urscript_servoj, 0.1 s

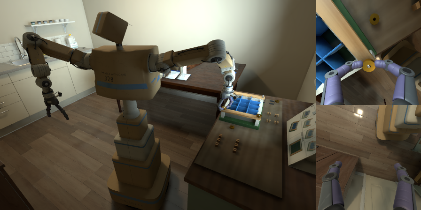R joints -39 136 19 129 -46 9 67, 295 -367 148, 0 0 -100, 0 100 0, 126, tips 0 -74 146, 0 74 147. L joints -29 112 -111 96 52 15 -131, -86 660 97, 0 1 -100, 67 -74 -1, 23, tips 0 21 130, 0 -19 130. Torso joints 522. Base. Camera 970 546 713, -82 -28 -49, -29 96 -6
servoj([-0.6724, 2.3707, 0.3252, 2.2595, -0.8043, 0.1552, 1.1633]) # right
rq_move(0) # right
set_thumb([0.000, -0.074, 0.146]) # right
set_index([0.000, 0.074, 0.147]) # right
servoj([-0.5065, 1.9489, -1.9417, 1.6696, 0.9039, 0.2534, -2.2948]) # left
rq_move(208) # left
set_thumb([0.000, 0.021, 0.130]) # left
set_index([0.000, -0.019, 0.130]) # left
set_torso([0.522])
set_base([0.000, 0.000, 0.0000])

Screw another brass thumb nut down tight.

servoj([-0.6740, 2.3724, 0.3265, 2.2577, -0.8039, 0.1565, 1.1638]) # right
servoj([-0.4128, 1.9576, -1.9867, 1.6758, 0.8527, 0.2755, -1.8183]) # left
rq_move(193) # left
set_thumb([0.000, 0.026, 0.130]) # left
set_index([0.000, -0.023, 0.129]) # left
set_base([0.000, 0.000, 0.0001])
